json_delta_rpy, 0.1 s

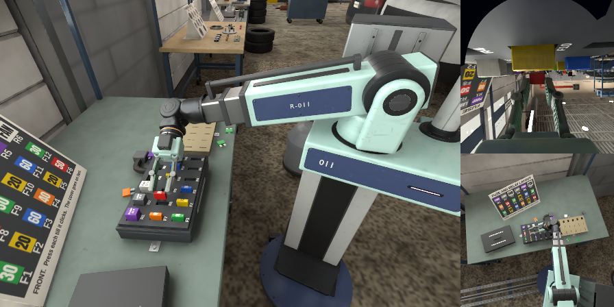R 353 -426 105, 84 34 -42, -38 92 0, 28. Base. Camera 646 -88 537, -71 -35 -62, -44 90 0

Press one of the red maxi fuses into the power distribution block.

{"arm": {"position": {"x": -0.1, "y": -0.1, "z": -1.5}, "grip": 0.25}}
